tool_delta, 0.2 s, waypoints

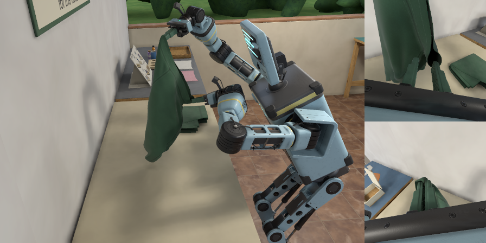R -85 315 1440, -67 35 -66, -71 0 71, 3. L 47 617 1426, -84 31 45, 51 16 84, 27. Base. Camera 1764, -1 46 89, 100 3 0

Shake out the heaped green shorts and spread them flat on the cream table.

R501500500500500500498 L500500500
